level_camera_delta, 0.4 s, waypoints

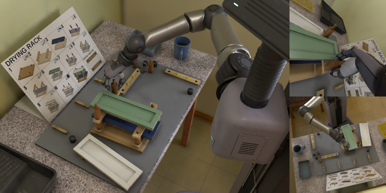R -109 905 843, -2 100 0, -93 -2 -35, 28, tips 12 18 104, 20 59 105, 5 59 106, -9 36 48. Base. Camera 1055, 1 75 66, 100 -1 0

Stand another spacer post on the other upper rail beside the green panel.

R503432508500500500509t500496500i500504500m500505500r501498508 B500500500
